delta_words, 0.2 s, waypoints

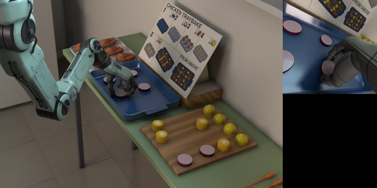R -65 1024 1519, 0 100 0, 100 0 7, 48, tips 20 22 149, 31 88 149, 8 90 149, -13 52 67. Base. Camera 1900, 1 56 83, 100 -2 0

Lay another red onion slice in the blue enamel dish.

R down 2 close 15t500507499i499498500m500497499r500500500
